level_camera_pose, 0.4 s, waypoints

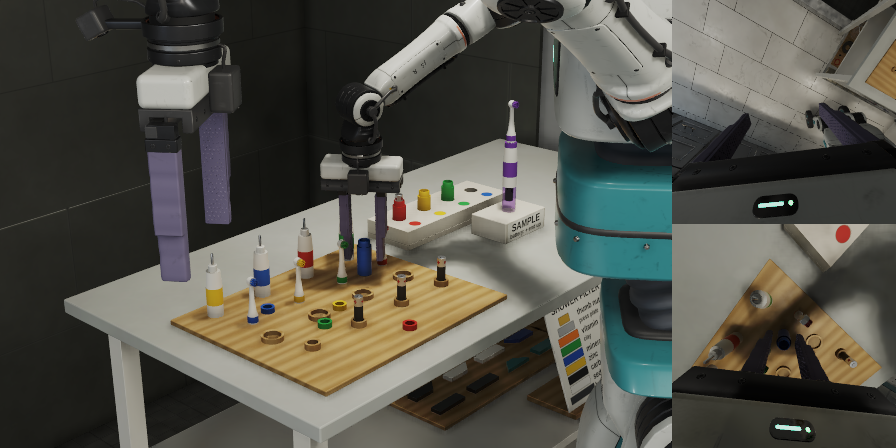R 31 719 1738, 2 100 7, 98 0 -20, 43. L -135 377 954, 0 100 0, 17 0 99, 128. Base. Camera 769, -1 36 93, 100 2 0
R508680685502600507598500480043 L466594489500600500517500599128 B500500500

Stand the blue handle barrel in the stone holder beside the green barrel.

R508680685501600506598500481006 B499500500
